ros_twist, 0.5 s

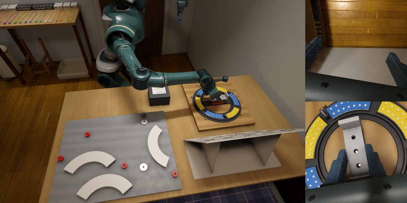R 610 -411 79, 60 13 -79, 22 -98 0, 31. L 389 150 266, 0 0 -100, 0 100 0, 110. Base. Camera 277 -1088 792, -3 65 -76, 100 6 1

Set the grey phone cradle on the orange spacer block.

right_twist: {linear: {x: 0.000, y: 0.001, z: -0.026}, angular: {x: 0.00, y: 0.00, z: 0.00}}
right_gripper: {position: 0.000}
left_twist: {linear: {x: 0.000, y: 0.000, z: 0.000}, angular: {x: 0.00, y: 0.00, z: 0.00}}
left_gripper: {position: 0.110}
cmd_vel: {linear: {x: 0.000, y: 0.000}, angular: {z: 0.000}}
